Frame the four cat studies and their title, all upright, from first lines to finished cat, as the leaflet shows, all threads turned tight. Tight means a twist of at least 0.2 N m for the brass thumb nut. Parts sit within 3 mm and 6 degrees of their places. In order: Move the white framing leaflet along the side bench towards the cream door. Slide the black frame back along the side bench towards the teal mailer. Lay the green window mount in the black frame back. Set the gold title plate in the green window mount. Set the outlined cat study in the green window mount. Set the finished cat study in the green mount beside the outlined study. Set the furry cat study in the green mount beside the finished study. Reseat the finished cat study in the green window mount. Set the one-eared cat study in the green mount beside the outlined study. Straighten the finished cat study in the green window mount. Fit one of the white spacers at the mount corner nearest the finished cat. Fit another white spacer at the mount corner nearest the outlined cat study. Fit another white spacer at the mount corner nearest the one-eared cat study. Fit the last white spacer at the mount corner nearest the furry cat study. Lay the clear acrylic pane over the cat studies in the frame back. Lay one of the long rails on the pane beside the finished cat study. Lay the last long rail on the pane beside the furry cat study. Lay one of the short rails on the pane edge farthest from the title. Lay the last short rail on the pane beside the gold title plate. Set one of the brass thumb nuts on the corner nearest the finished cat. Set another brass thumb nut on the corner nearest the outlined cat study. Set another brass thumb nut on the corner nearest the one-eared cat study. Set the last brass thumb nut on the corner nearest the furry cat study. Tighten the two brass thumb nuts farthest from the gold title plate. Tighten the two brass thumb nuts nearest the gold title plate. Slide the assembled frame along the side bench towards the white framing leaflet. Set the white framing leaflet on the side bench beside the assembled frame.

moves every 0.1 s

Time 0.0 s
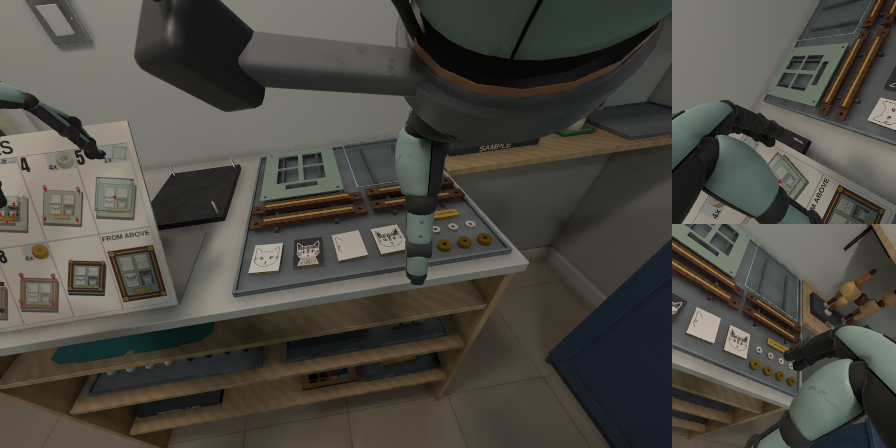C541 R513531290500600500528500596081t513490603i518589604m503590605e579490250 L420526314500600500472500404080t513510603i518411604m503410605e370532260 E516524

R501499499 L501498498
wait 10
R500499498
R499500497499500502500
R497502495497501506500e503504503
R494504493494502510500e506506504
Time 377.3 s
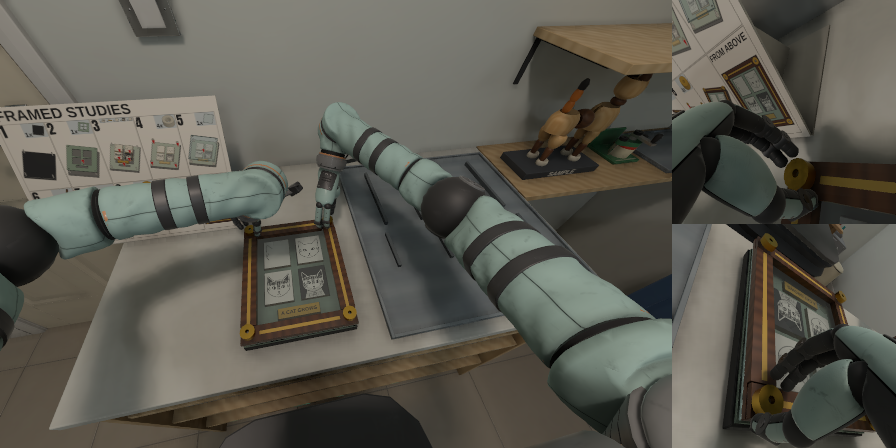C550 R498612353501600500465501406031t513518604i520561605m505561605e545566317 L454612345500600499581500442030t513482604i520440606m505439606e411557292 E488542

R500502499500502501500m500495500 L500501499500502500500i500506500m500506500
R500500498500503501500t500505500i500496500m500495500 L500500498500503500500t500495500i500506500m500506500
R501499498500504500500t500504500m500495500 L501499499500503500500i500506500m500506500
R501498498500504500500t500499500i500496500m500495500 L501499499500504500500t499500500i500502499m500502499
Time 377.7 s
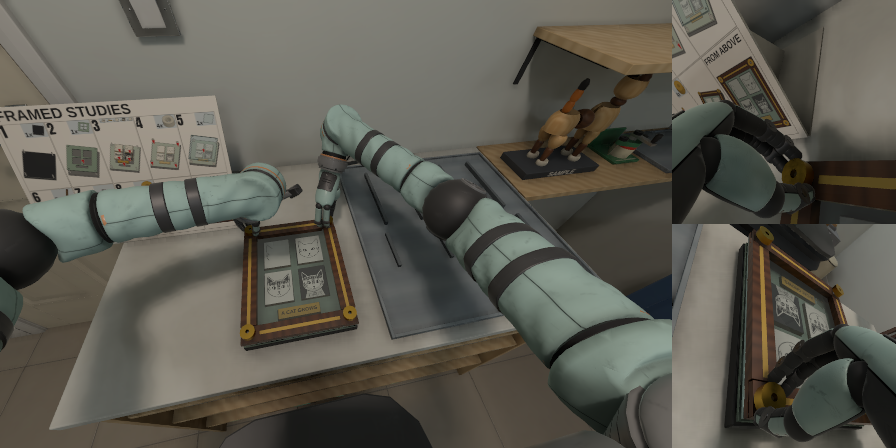C550 R498613353500600500460500408020t513523605i520556605m505555606e546567317 L454613345500600499578500438019t513478605i520446606m505446606e410558291 E488542

R501498498500505500500i500496501m500500499 L501499498500506500500t500493498i500505498m500504498
R501499498500510500500t501508498i500498499m500497498 L501499498500510500500t501486495i499508497m500507496
R501499499501527500500t501516495i499496498m500494497 L501499499500526500500t502481494i498511497m499510496
R502499498500544500500t502519495i499495498m500492498 L501499499500544499500t501485495i498509497m499508497
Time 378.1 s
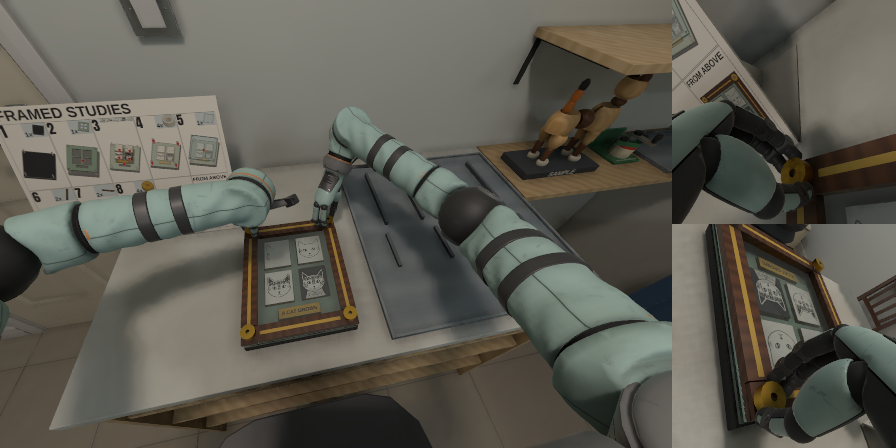C550 R498613353501600501435501424017t511524604i520555605m505553604e553571317 L454613345500600499557499418017t513476604i520446606m505447605e405560288 E488542

R502498498500552500500t503519494i499494498m500492497e547527489 L500498498500552499500t501487497i499508498m500506498
R501498498500554500500i499493498 L500498498500554500500t501485495i499509497m500507497
R501498498500554501500t505518494m499491496 L500499498501554500500t501483495i499510497m500508497
R501498498500554501500 L501499498501554499500t501482494
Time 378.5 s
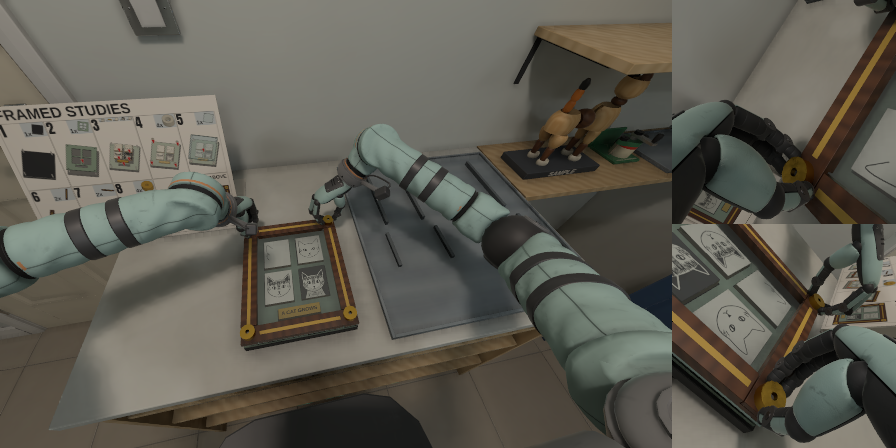C550 R499613353502600500400502495016t511525604i520554605m505553605e573580311 L454613345499600499479499402017t514476604i520444606m505448605e391563278 E488542

R501498497500554501500 L501499498500554499500t500483494i499513496m500507497
R500498497501554501500 L502499498499554499500i499514496
R499498498501553501500e504507495 L503499498499554499500
R499498499500554501500m500494498 L504499497499555499500t501485495m500502499
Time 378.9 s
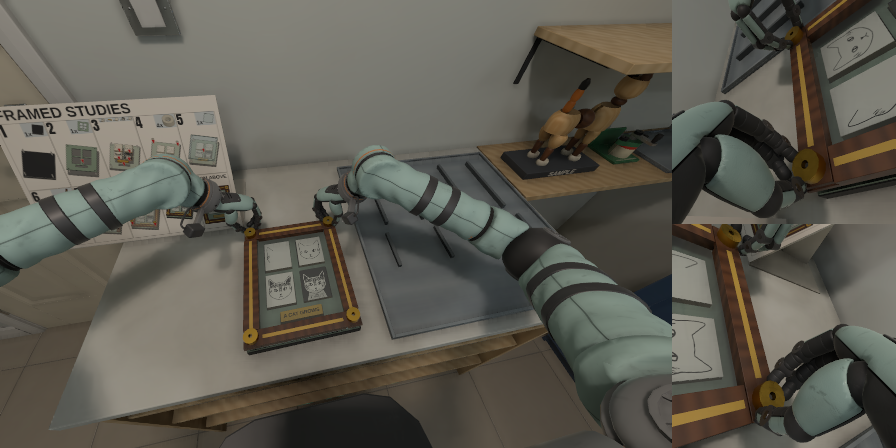C550 R499613353501600499427501569016t513524604i520554605m505551604e582583307 L453613346498600500415498447005t511468602i518447606m505454602e389562276 E488542

R499498499500554501500 L504498496499555499500t503487496i501515496m500502500
R500498500501554500500 L503498497499555499500t502493498m500503500
R500498500501555499500 L502498498500555500500
R500498501500554499500 L501499499500554500500t501496499i499507498m500504499
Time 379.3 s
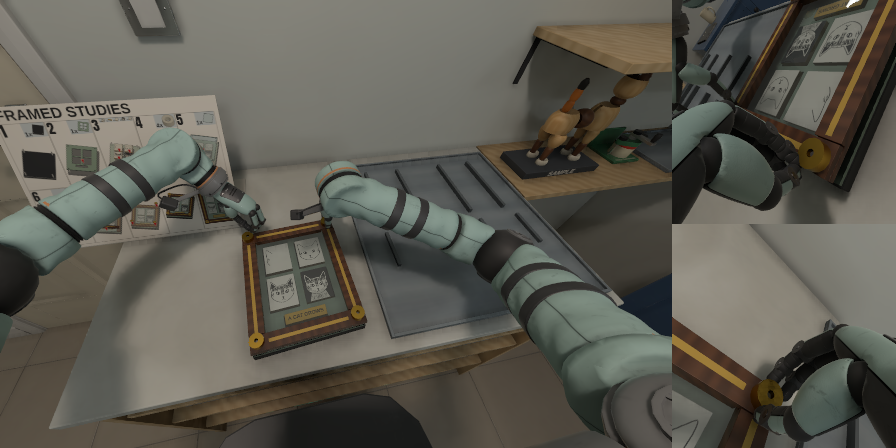C550 R498613353499600498490502599015t514524604i520554605m505550604e571586309 L454613346499600501401499516000t514461600i519454604m505455603e402565286 E488542

R500498501501546499500e456513498 L500499499499545500500t501495499m500504499
R501498501501525499500t501520493m500497498 L499499498500524501500t500501501i500504499m500501500
L499499497500507501500t499507503i501500501m500498502
L498499497i501501501
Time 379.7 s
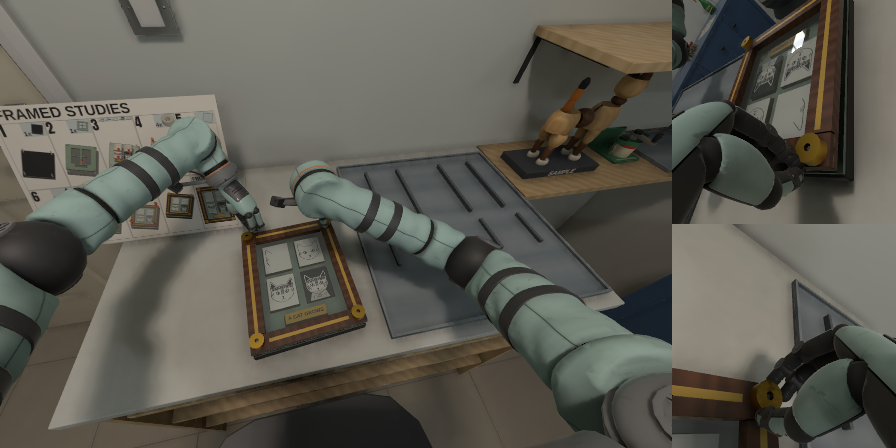C550 R498613352498600499531502595015t512524604i520553604m505550603e559590308 L454613346501600501416500555000t513463602i518455604m505456603e414564292 E488542

R501498501 Li501501500
Lt500499500i501503499m500501500
R500498499500500500500 L500498498500500500500t501490497i500506498m500505498
Rt503520493m500498499 Lt502485494i499508497m499508496
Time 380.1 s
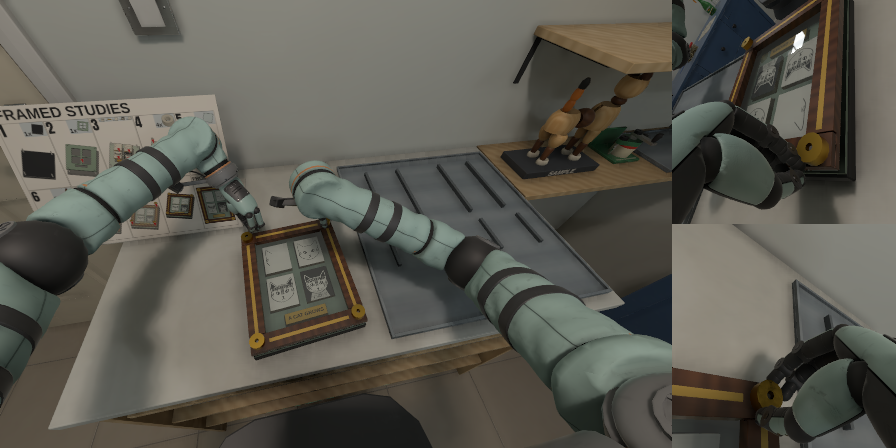C550 R497613352498600499531502595015t512524604i520554604m505550603e559590308 L455613346501600501416500555000t513465603i519456605m505456604e414564292 E488542

hold
Li499507497
hold
Rt502515496i499495499 Lm500504498
Rt501505499i500498500m500499500 L498499498t501498499i499501499m500498500
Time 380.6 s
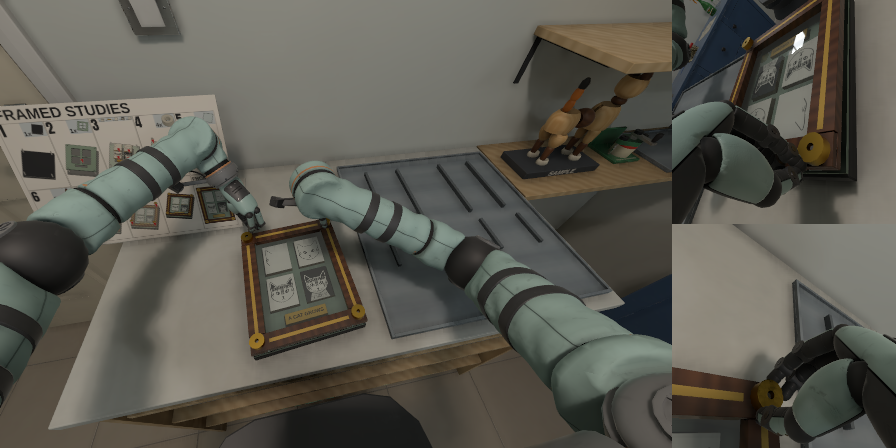C550 R497613352498600499530502595015t512524604i520554605m505551604e559590308 L455613346501600501417500555000t513462601i520457604m504458603e414564292 E488542

Rt500499500i500501500m500501500 Lt500512502i501489501m501487502
Rt500499500i500501500m500502500 Lt499522503i501481502m501485502
Rt500499500i500502500m500502500 Li501484501m501482502
Rt500499500i500503500m500503500 Li501482501
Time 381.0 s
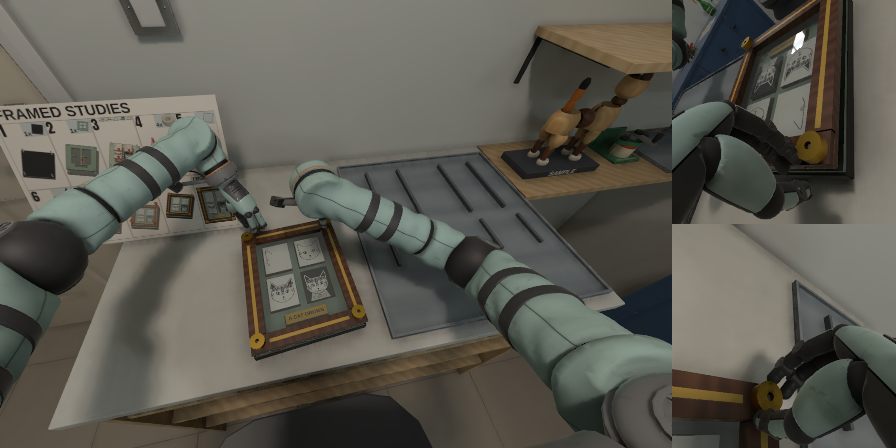C550 R498613352498600499531502595020t512521605i520555605m505553604e560590308 L454613346501600501417501555021t512478604i520445605m505444605e415563292 E488542

Rt500495499i500506500m500507500 Lt500506500i500486499m500494500
Rt501494499i500506500m500508501 Li500489499
Rt501495500m500507501 Li500499500
Rt501498500 Li500504501
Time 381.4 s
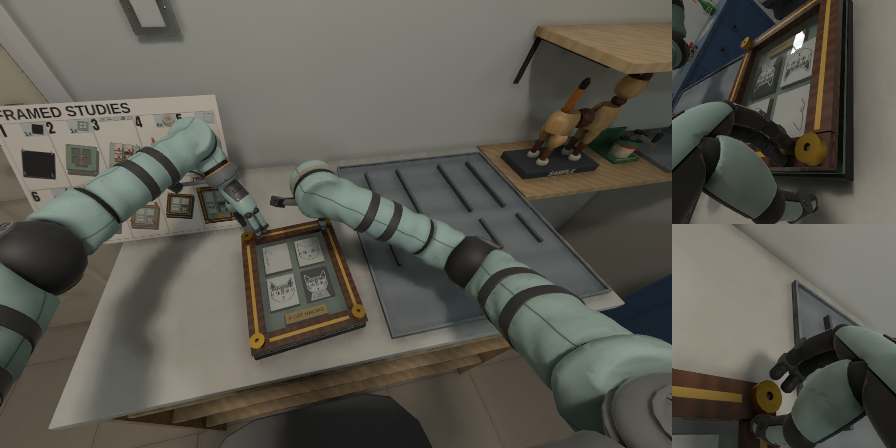C550 R498613353499600499531502595032t512516604i520562605m505560604e560590308 L454613346501600501416500555036t512484604i520432605m505438605e414564292 E488542

Li500506501
hold
R500497498 L500497498
R500493498 L500493498
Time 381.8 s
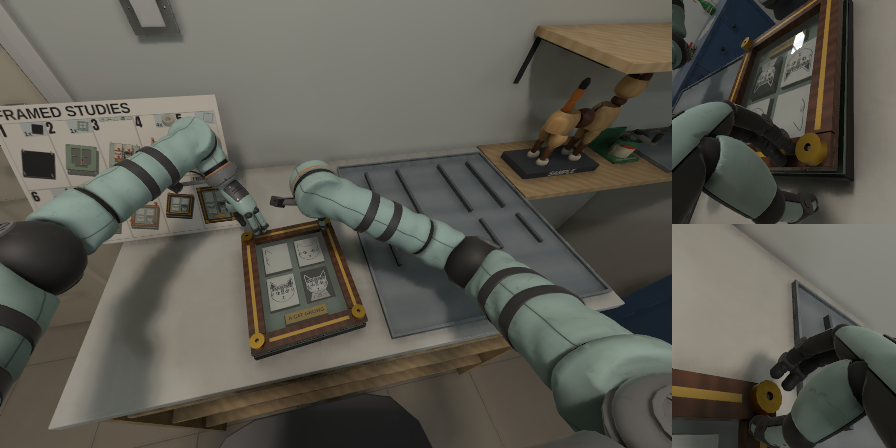C550 R498613352499600499531502595034t513516604i521562605m505562605e559590308 L454613346501600501416500555034t512484604i520437606m505438605e414563292 E488542

R501488499m500501501 L500488499
R501486499 L501486499
R500487498 L501487498
R500491498 L500491498
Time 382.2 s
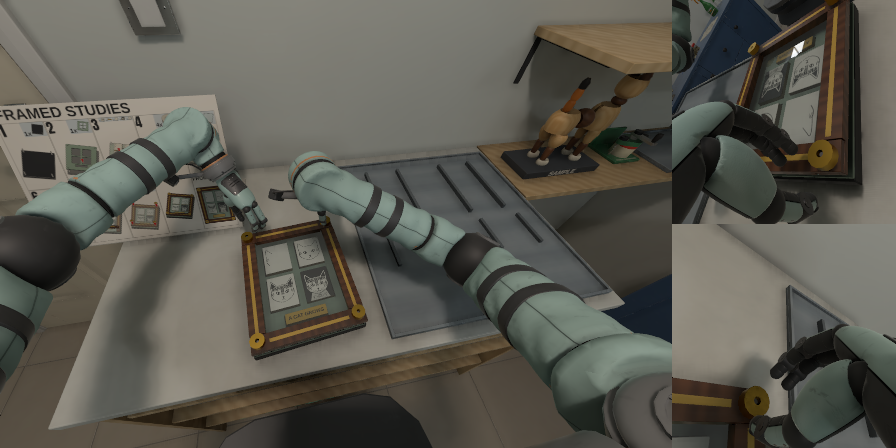C550 R498608352499600499530502595034t513516604i521562605m505563606e559588309 L454608346501600501416500555034t512484604i520438606m505438605e413561292 E488542

hold
hold
hold
hold
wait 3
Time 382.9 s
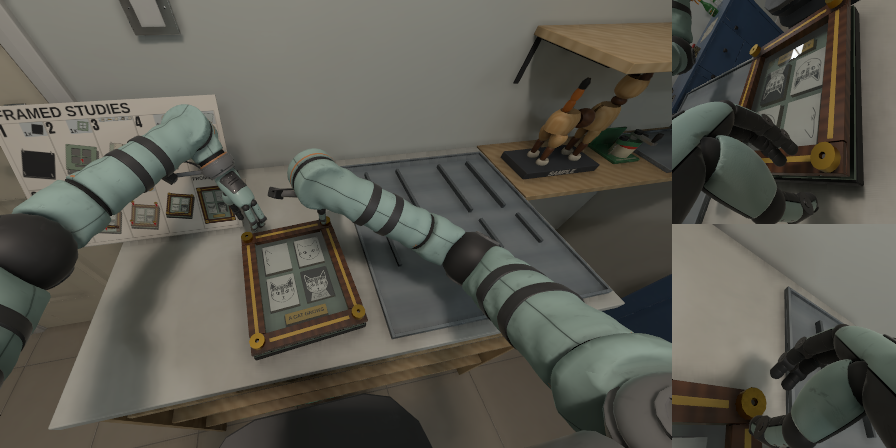C550 R498607352499600499531502595034t513516604i521562605m505563606e559588309 L454607346501600501416500555034t512484604i520438606m505438605e413561292 E488542

R499497499501498499500t500501500i499500500m500498499 L499498487500498500500t501498500i500502500m500501500
R498496498502496499500t500508500i499497500m500495499 L498498478499497501500t501493499i500504499m500503499
R498496497501495499500t500502500i499500500m500498499 L497498483499496500500t501498500i500502500m500501500
R499498498500492500500t500508499i500496500m500496499 L499498493500492500500t500501500i500499500
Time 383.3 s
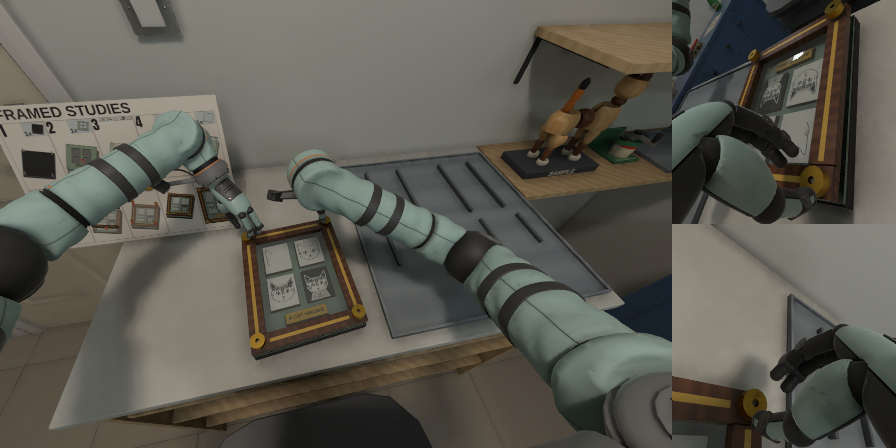C550 R497607352500600500524500597028t513520604i520561605m505560605e559588309 L453607340500600500413500550028t513481604i520440605m505439605e406562289 E488542

R501499499500476500500t500497500i500501500m500502500 L501499498500475500500
R502499499500457500500 L501499499500457500500m500499500
R501498499500448500500t500495501 L500499499500449500500
R500497499500447501500 L500498498500447499500e468495474
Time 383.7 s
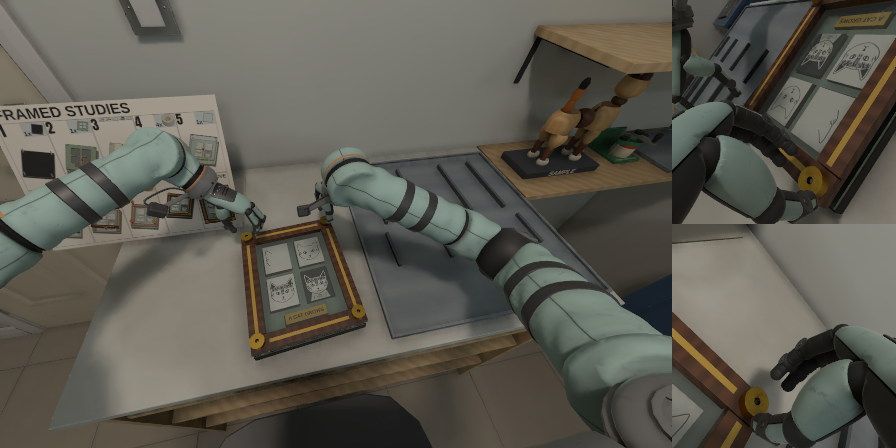C550 R497607352501600500472501596031t513518604i520561605m505561605e572585309 L453607340499600500400499499032t513483604i520438605m505438605e394564280 E488542

R501497499500447501500 L500498498501446499500
R501498499500447501500 L500498499501447500500
R501499500500447501500 L501499499500447499500
R501498501499447501500e492496505 L501499499500447499500
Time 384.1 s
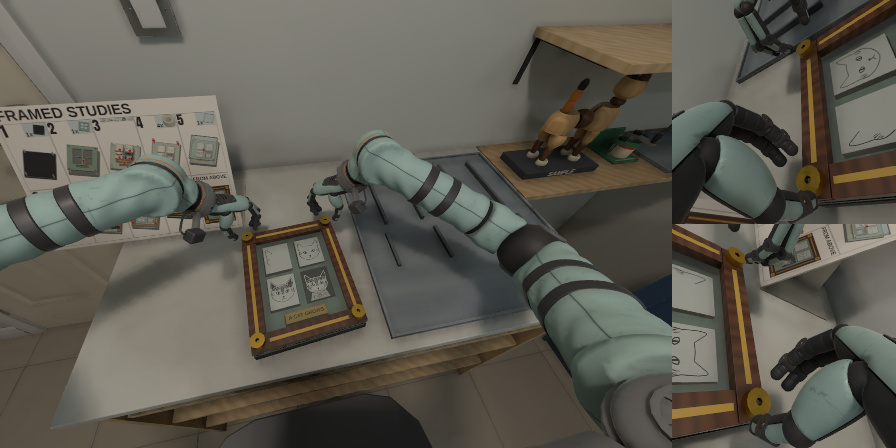C549 R497607353501600500407501538032t513517605i520562605m505561605e580582308 L453608340499600499439499421032t513483604i520438605m505438605e384557273 E488542

R501498501499447501500 L501498499501447499500
R500498500500450501500 L501497500501451500500
R499497499501469501500 L500497500501469500500
R500497498500489501500
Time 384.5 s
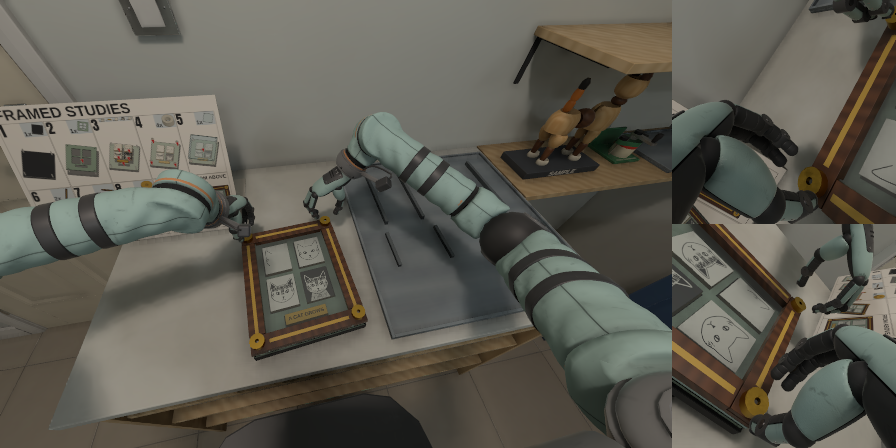C550 R497607353499600500402499481032t513517605i520562605m505561605e572579312 L453607340500600500492500400032t513483604i520438605m505438605e388556276 E488542

hold
hold
R499504499501501499500 L500503499500499500500
R498509499 L500508499500499501500
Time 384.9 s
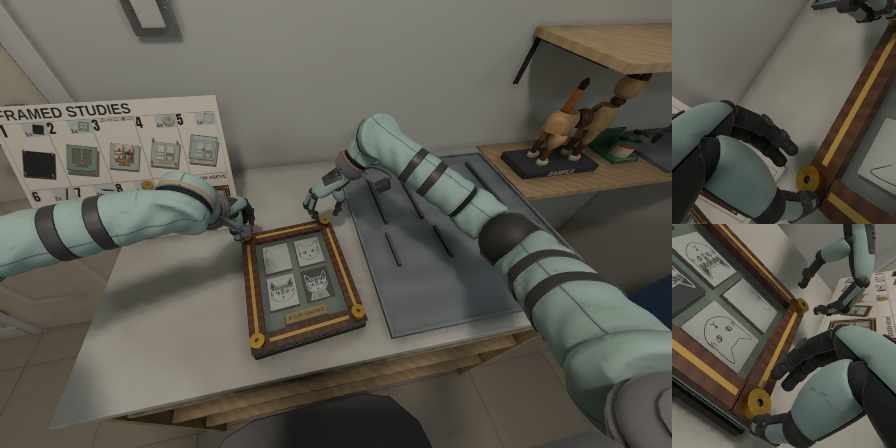C550 R497608353500600500402500481032t513517605i520562605m505561605e572579312 L453609340500600500493500400032t513483604i520438605m505438605e388557277 E488542

R498510498500501499500 L500510499
R500509499 L500508499
R500505499
hold
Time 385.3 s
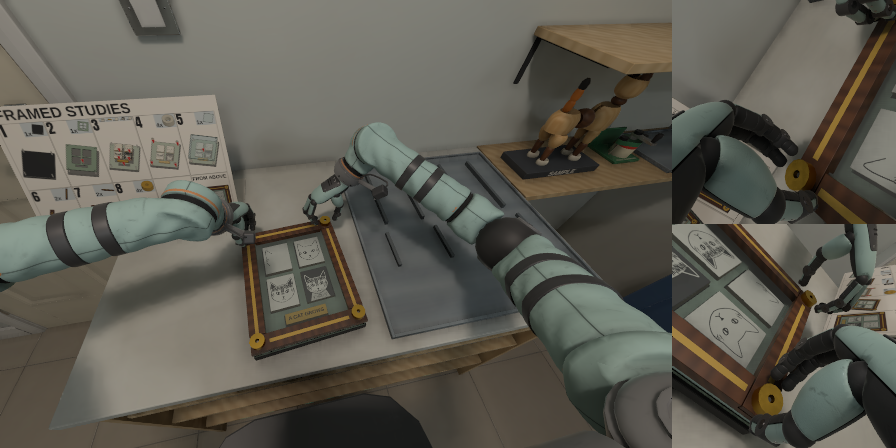C550 R496612352501600500402501482032t513517605i520562605m505561605e571581311 L453612340499600500493500400032t513483604i520438605m505438605e388559277 E488542

hold
L500499499
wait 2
R501500499500501500500t500506500i500496501m500496501 L501500499500501500500t500495500i500505500m500504500
R501502499 L501502499
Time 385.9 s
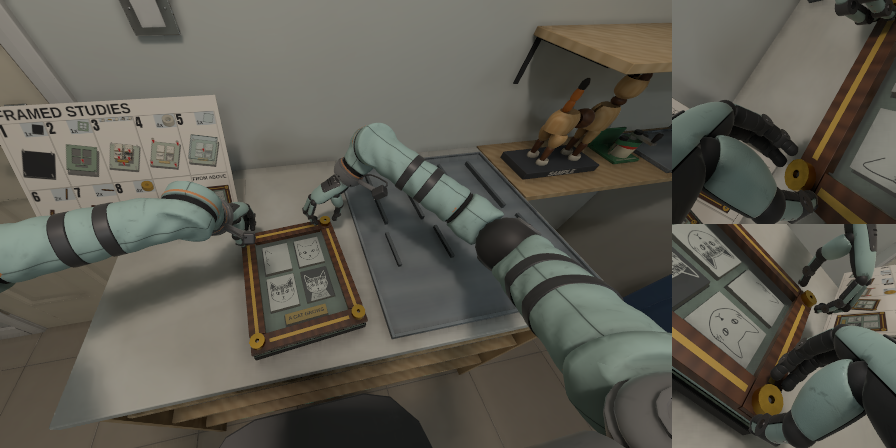C550 R496612352501600500402501482031t513518605i520561605m505561605e571581311 L453612340499600500492500400031t513483604i520439605m505439605e389559277 E488542

R500502499500502500500t500506500i500495500m500496500 L500502499500502500500i500506500m500504500
R500500499500503500500t500505500i500493500m500495500 L500500499500503500500t500497500i500506500m500504500
R501499499500503500500t499500500i500493500m500495500 L500499499500503500500t500497500i500506500m500504500
R501499499500504500500t500499500i500494500m500495500 L500499499500504500500t500497500i500501499m500502500
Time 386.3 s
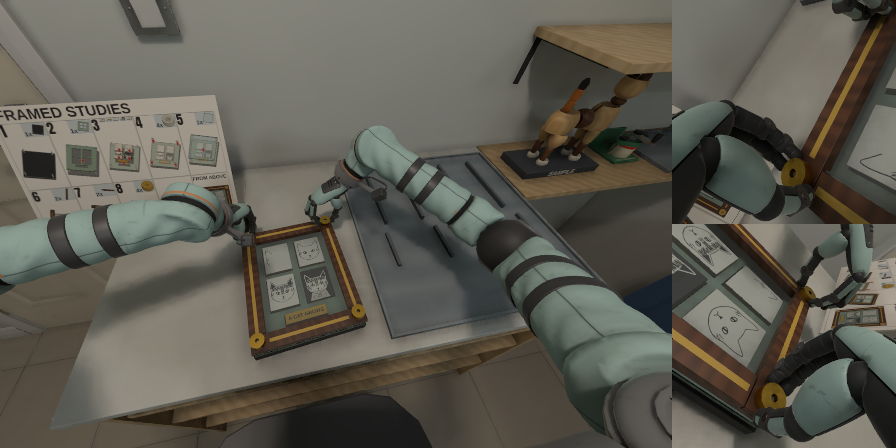C550 R496613353501600500401500486020t513522605i520555606m505555606e572582310 L453613340499600500489500401021t513478604i520445606m505443605e388560276 E488542

R500500499500506500500t500504499i500497499m500498499 L500499499500506500500t500497500i500499499m500499500
R501500499501509500500t501513497i499495498m500496498 L500499499500509500500t500501500i499503499m500501500
R502500499500523499500t502520494i499493497m500493497 L500499499500523500500t500494499i499508499m500505499
R501499499500538499500t503521493i499491497m500492496e515509492 L500499498499538500500t501487496i498511498m500509497
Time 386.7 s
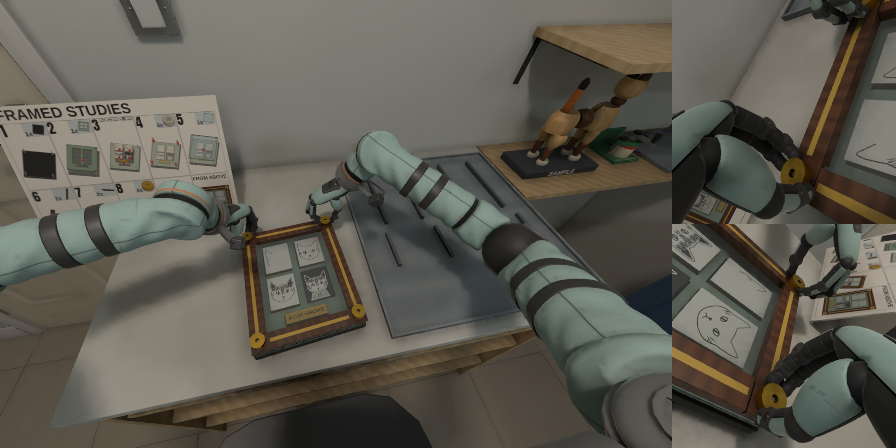C550 R496613352501600500400501505017t512524604i520553605m505555605e575583309 L453613340499600500469500405019t513477604i520446605m505444605e386559275 E488542

R500499499500545500500i498490497m500490496 L500499498499545500500t501482494i498512497m500509496
R500499499500547500500 L500499499500546500500
R500499499501547500500 L499499500500546499500i499512496m499509496
R501499499501546500500t504519494e489509497 L500499500500546499500m499509497
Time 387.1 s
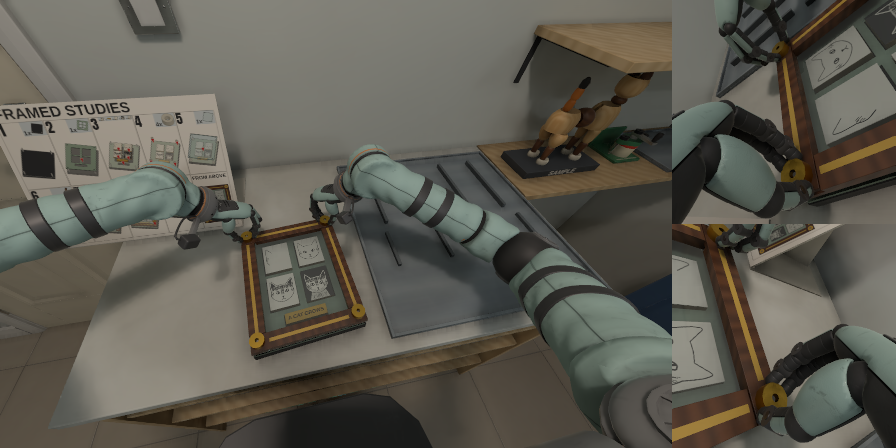C550 R496613352501600499426501568016t511525604i520553605m505555605e578586307 L453613340499600500416499446016t514475604i520447606m505445605e386558274 E488542

R500499499500546500500 L500499499500547499500
R500500499500547500500 L500499499500547500500
R500500499500547500500 L500499499500546500500
R500499499500546500500 L501498499500546500500
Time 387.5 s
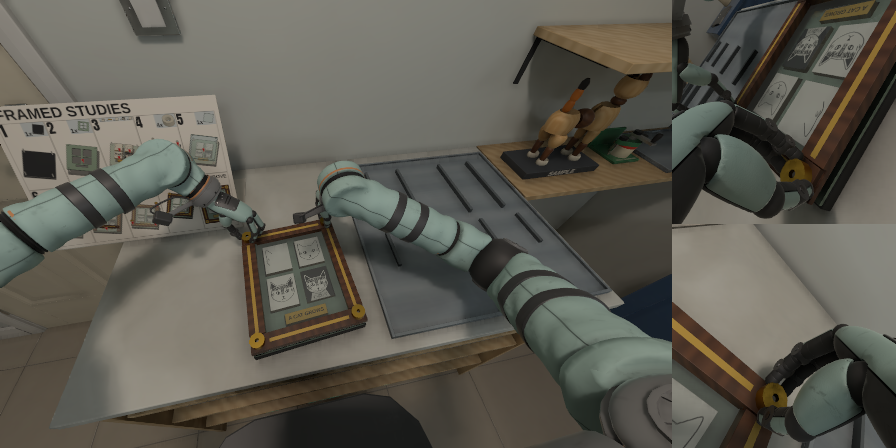C550 R496613352500600499479501598016t511525604i520553605m505555605e568590307 L453613340500600500400500504015t514475604i521448605m505446605e396563282 E488542

R500499499500546499500t506519494 L501498500500546500500
R500499498500543499500 L501498499501543501500
R500499498500527499500 L501498499501527501500t498483495
R500499498500510499500 L501498499500510501500
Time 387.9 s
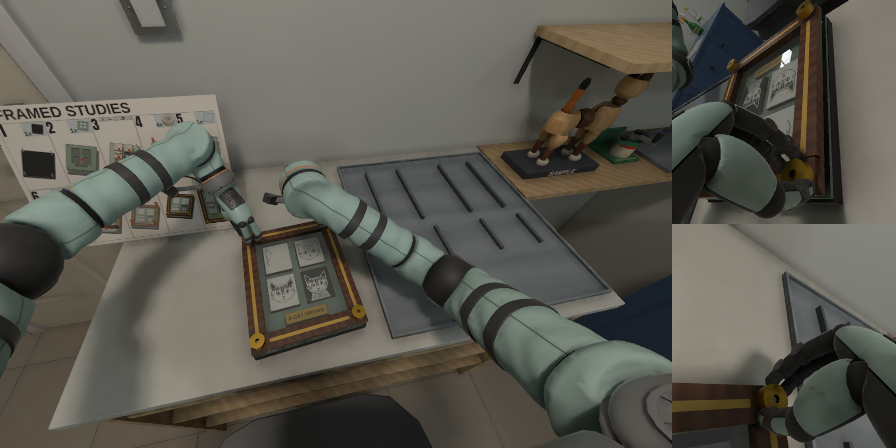C550 R496613352500600500543501590016t510525604i520552605m506555605e550597302 L453613340501600500424501565015t515475604i521448605m505447605e410562290 E488542

Rt508519493
hold
R501499498t506515496i498493498m499492497 Lt498487496i498508498m500505498
R501499498500498500500t502505499i499497499m500497499 L501498499500498501500t499495498i499503499m500502499
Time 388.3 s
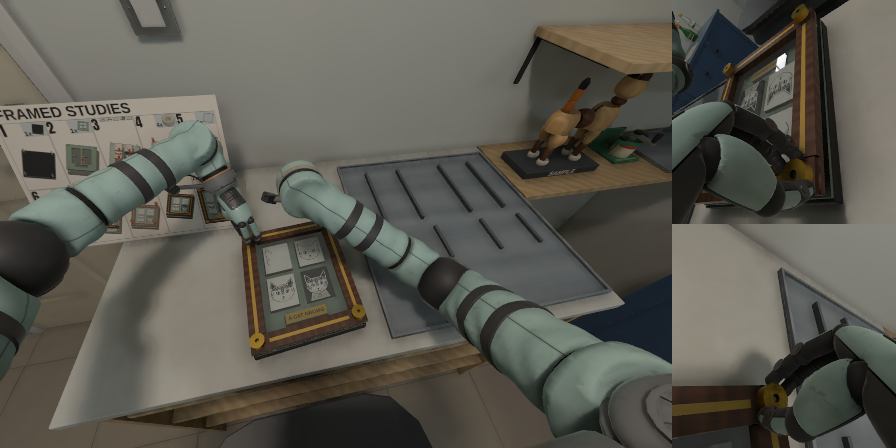C550 R496613352500600500545500589016t511525604i520553606m505555605e549597302 L453613340501600500425500566016t515475604i521448605m505447605e411562291 E488542

R501499498500496501500t500499500i500501500m500501500 L501498499500496500500t500501500i500499500m500499500
R501499498500496501500t500499500i500501500 L501498499500495500500t500501500m500499500
R501498498499492500500t500498500i500502500m500502500 L500497499500492500500t500502500i500498500m500498500
R501494499499474500500t500497500i500502500m500502500 L500494498501474500500t500502500i500498500m500498500
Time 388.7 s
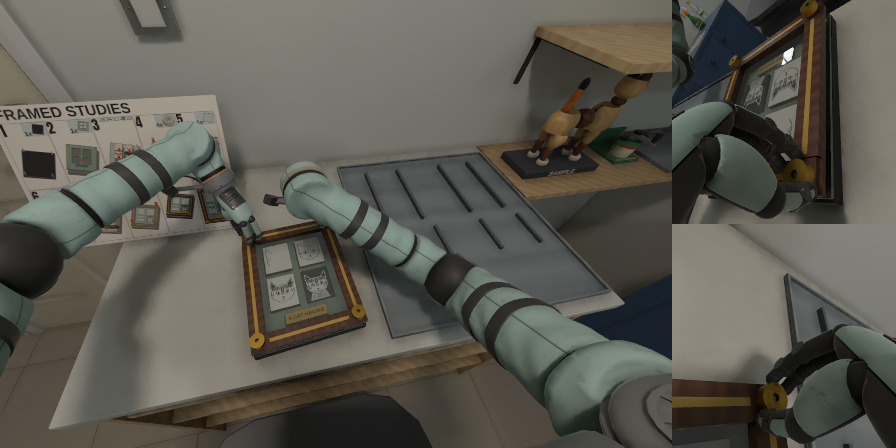C550 R496613352500600499537501593020t510523604i521555606m505557605e552596303 L453613340500600500419500559020t515478605i521446606m505444605e408562290 E488542

R501491499500454500500t500494500i500506500m500505500 L501491498501454500500t499505500i500493500m500494500
R501491498500445500500t501494500i499507500m500505500 L500492498500445500500i500493500m500494500
R501495498500443501500t502496500i499505500m500503500 L500496498500443500500t498504500i499495500m500496500e463493472
R501497499500442501500 L500498499500443500500
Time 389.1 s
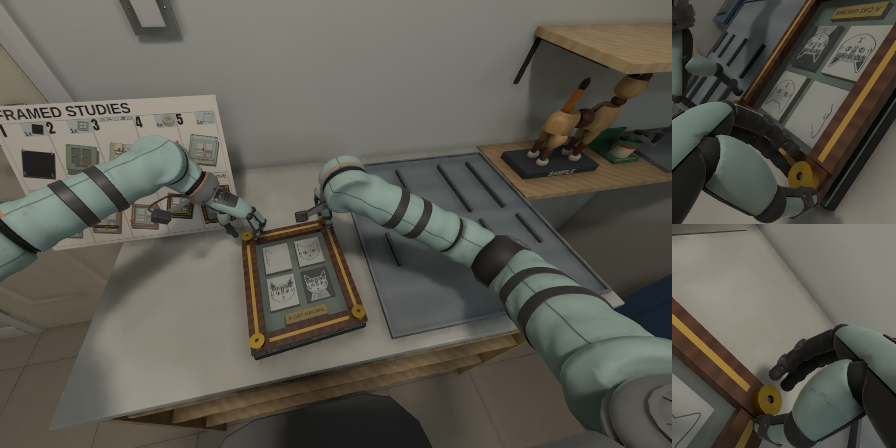C550 R496611352501600499473501596031t511518604i520561606m505561605e573588307 L453611340499600500400499498030t515482605i521439606m505439605e391561278 E488542

R501497501500443501500 L500499499501443499500m501500500
R501498501500445501500t501500500e509493501 L501498499501445499500
R501498501500447501500 L502498498501448499500
R501500500499446501500 L501500498501447499500
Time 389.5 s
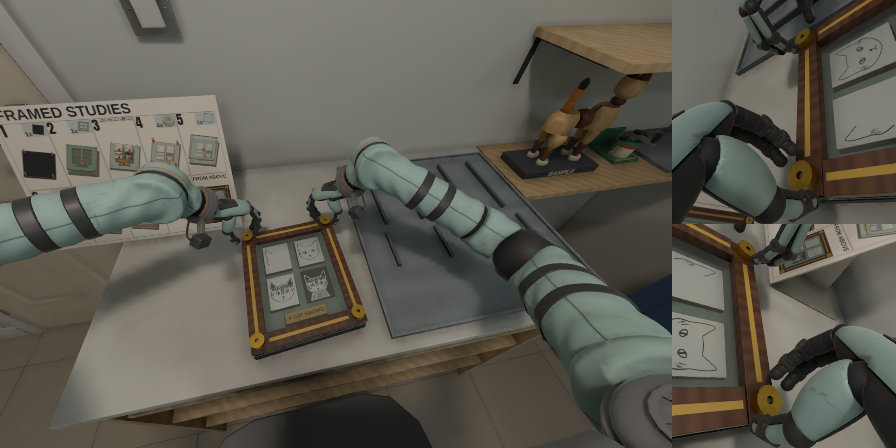C550 R497611352502600500410502544032t512517604i520562606m505562605e578584308 L453611340498600499435498424032t513483604i520438606m505439605e385554274 E488542

R500502500499446501500 L501503499501446499500
R499500500500463501500 L500501501501462500500
R499498499501485501500 L500499501501484500500
hold
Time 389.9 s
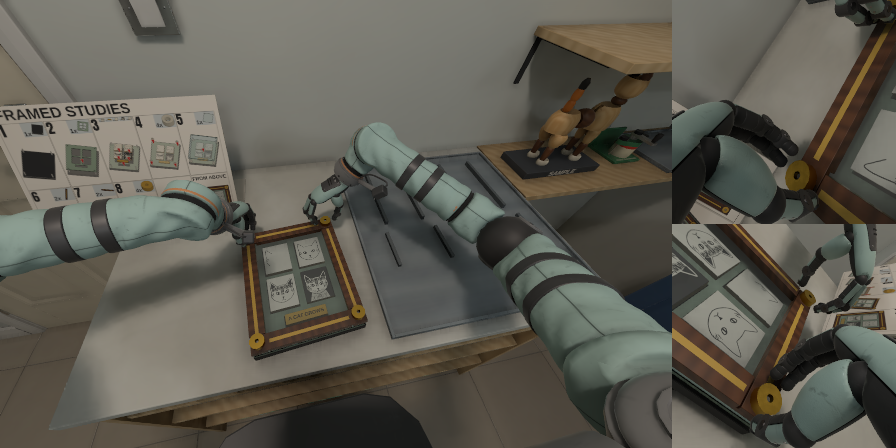C550 R496612352500600500402500482032t513517604i520562606m505562605e571581311 L453612340500600500493500400032t513483604i520438606m506439605e389555277 E488542

hold
R501500498t500501500i500497500m500498500 L500500498500502501500t499498500i500503500m500502500
R502502498499501500500t500505500i500493500m500495500 L500502498500503501500t499495500i500506500m500505500
R501502499499502500500m500495500 L500502499499503500500i500507500m500505500
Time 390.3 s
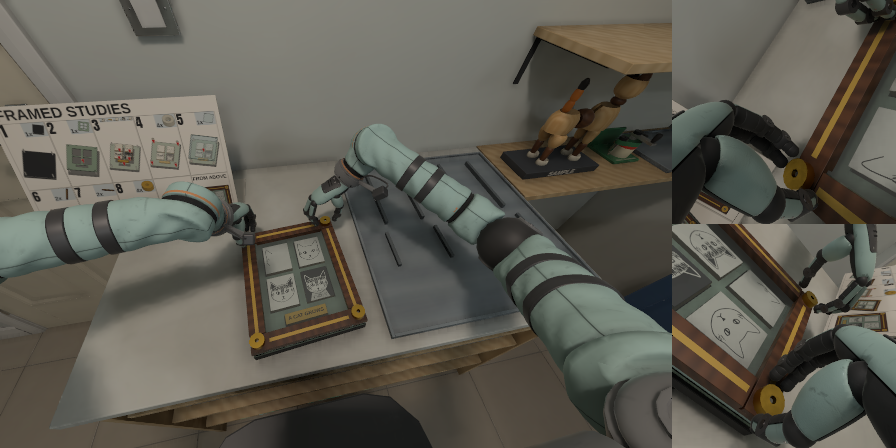C550 R497613352500600500402500482029t513518604i520559606m505560605e572581311 L453612340499600500491500400028t513481604i520441606m506440605e388556277 E488542

R500500499500503500500t500504500i500493499m500494499 L500500499499503500500t500495500i500507500m500505500
R500499498500504500500t500504500i500493499m500494499 L500499499500503500500t500496500i500503500m500505500
R501499499500504500500t500499500i500494500m500495500 L500499499501504500500t500496500i500501499m500501500
R501499499500505500500t501500500i500499500m500501500 L500499498500506500500t500501500i500503499m500501500
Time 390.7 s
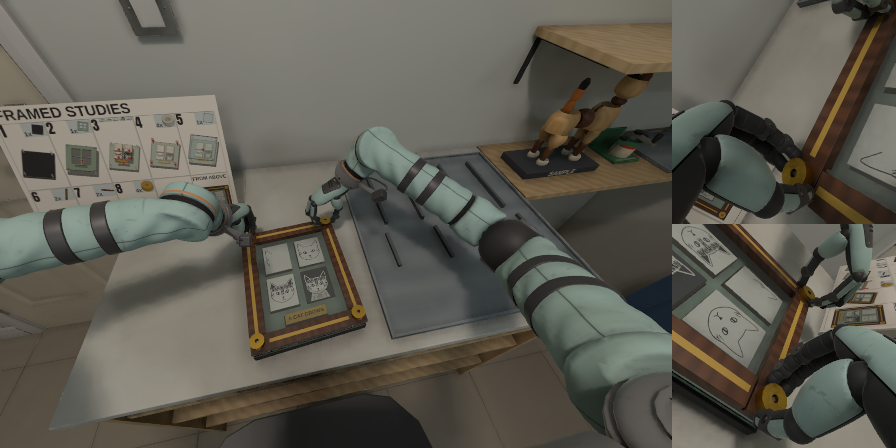C550 R497613352500600499401500487020t512521605i520553606m505554605e572582310 L453613340499600500486500401020t513477605i520444606m506445606e388556277 E488542

R501499499500509500500t501509497i499496498m500497498 L500499498500509500500t501492498i499508498m500505498
R501499499501524500500t502519494i499492496m500493496e510508493 L501499498500523500500t502483494i498513496m499510496
R501499499501538500500t502524492i498488496m499489496 L501499498499538500500t502477491i497516495m499512495
R501498499500544500500i498489496m499489496 L500499498499545500500
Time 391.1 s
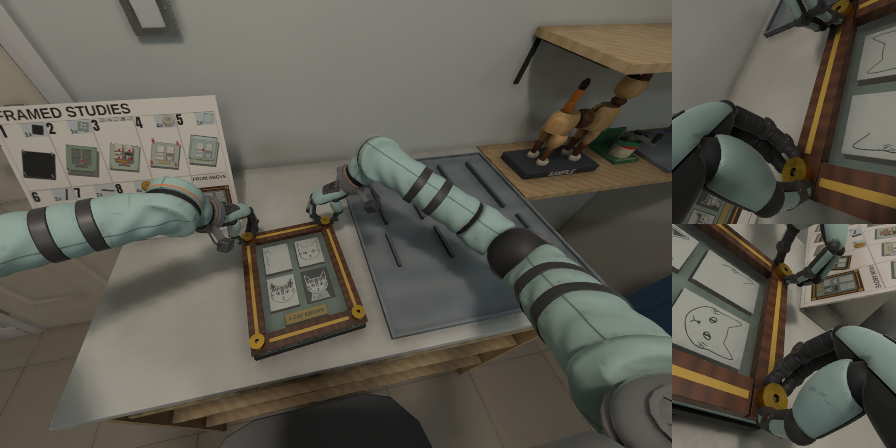C550 R497613352501600500402501521016t511524603i521552605m506555605e577585307 L453613340499600499454499411016t514474604i521445606m505445605e385555274 E488542

R501498499500546500500t504519494i498491497m499489496 L500499498500546500500t501480492
R501499500500547500500t507520493i498490497m499487495e498508497 L500499499500546500500
R501499500500547500500 L501499499500547500500t500481493i498516495m501512495
R502499500501547499500 L501499498500547499500t498481493
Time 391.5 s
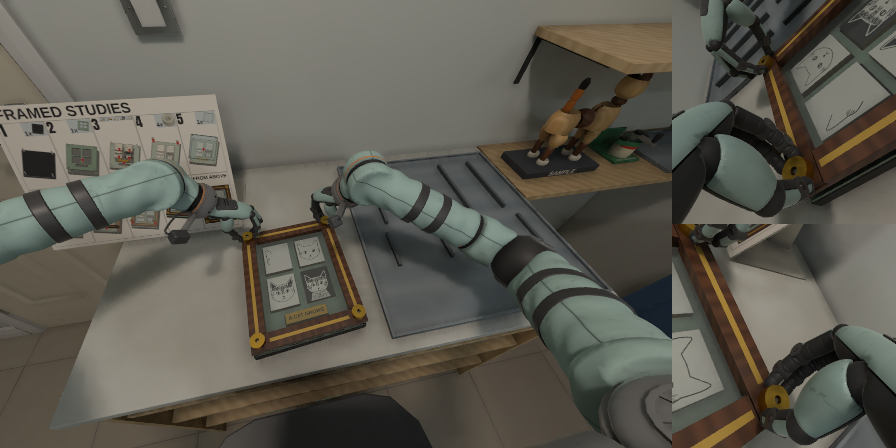C550 R496613352500600499439501579015t509525603i521550605m505555605e578587306 L453613340499600500408499461015t516473604i520445606m504446605e388557276 E488542

R502499500501547499500t509521493m499486494 L501499497500547499500
R502498499500547500500 L501498497500547500500
R502498499500547500500e458514497 L501498498500547501500
R501499500500547499500t512520492i496491496 L500498499500547501500t494481492i497514495
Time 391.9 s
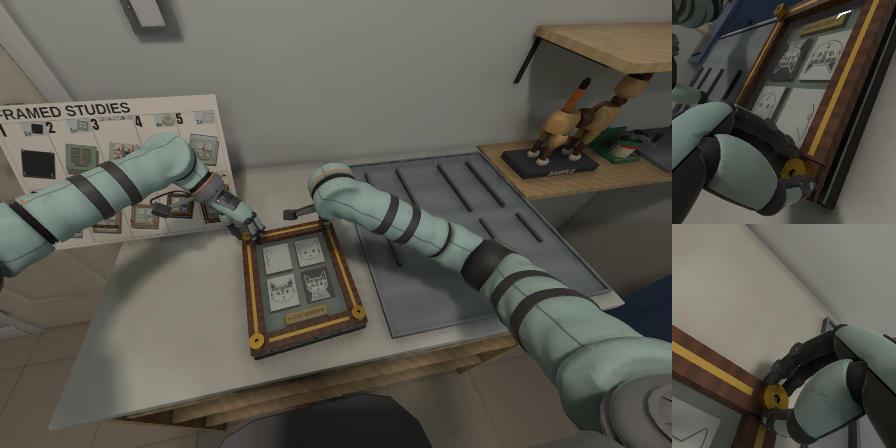C550 R496613352499600499504501600014t507526603i521550605m505555605e564591306 L453613340500600500405500530014t518473604i521447606m505446605e399561285 E488542

R501498500500544499500 L500498499500544501500
R501498499501527499500t515521492 L500498498500528501500
R500499498501510500500 Lt491482493i498511496
Rt516522492 L501498499
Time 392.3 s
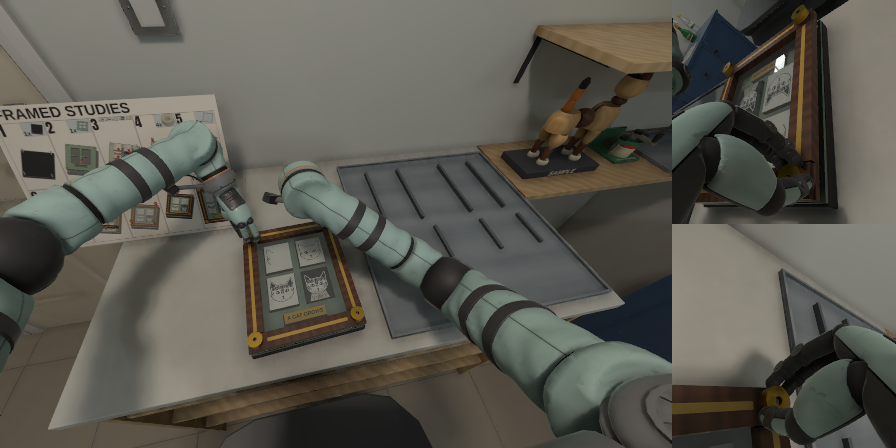C550 R497613352499600500544500590015t513525604i519550605m505555605e550597302 L453613339500600500425500567010t516472603i519452604m506446605e410561291 E488542

Rt508520492 L501498499501500500500i499506498
hold
hold
R500498497t498512496i499491497m500486494
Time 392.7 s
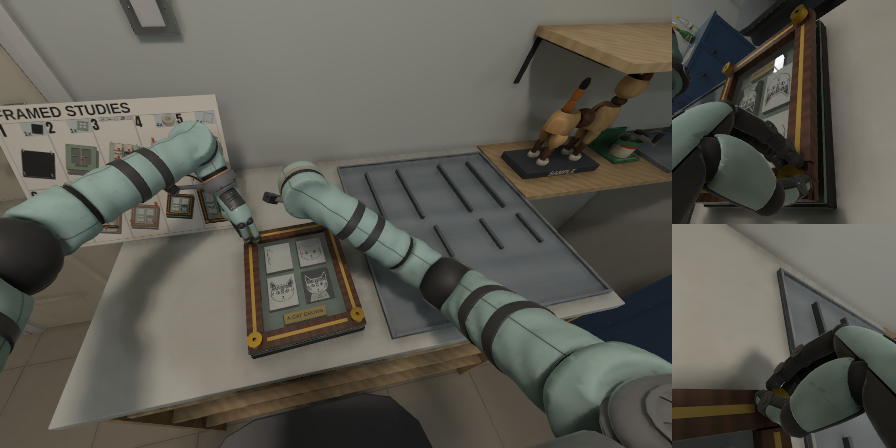C550 R497613352500600500545500589006t521532601i518549604m504554605e550597302 L453613339501600501426500567010t515472603i519452604m506445605e410561291 E488542

R499498496500498500500t497505499i500496499m500493498 L501498499500498500500t496491497i500502499m500507497
R499498496500496500500t498493503i500502501m500502501 L501497499500496500500t501500500i500499500m500501500
R499498496499495500500t498491503i500503501m500503501 L500497499500495500500t500501500m500499500
R499498497499495500500t498490502i500504500m500503500 L500497499500495500500t500501500i500498500m500499500
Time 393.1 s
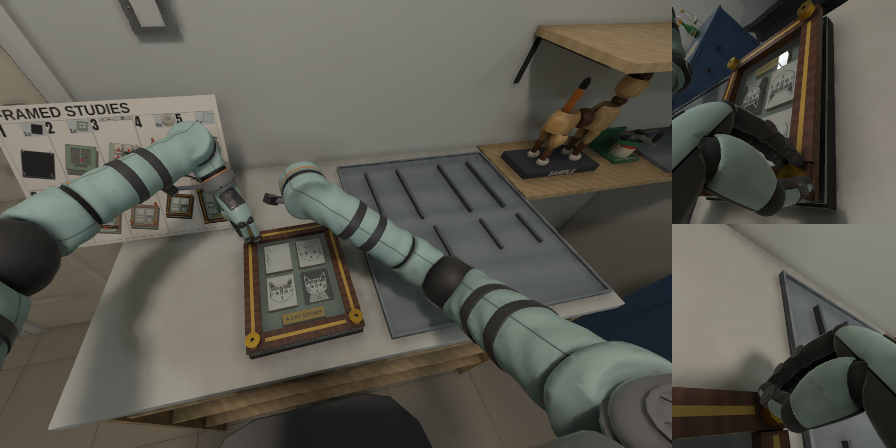C550 R497613352500600500541500591003t522536600i518549605m504555605e551597302 L453613340501600500423500564013t516473604i520451604m506443606e409561290 E488542

R500495497500487500500t498491502i500503500m500503500 L501495499500487501500t500502500i500498500m500499500
R501491498500471500500t499494501i500504500m500503499 L501492499500472501500t500503500i500497500m500498499
R501492499500460500500t497491502i501508501m500506500 L500493498500461500500t499508500i500490500m500494499
R501498499500457501500t495491502i501508501m501504500 L500498498501457499500t498508501i500490501m499494499e466499477
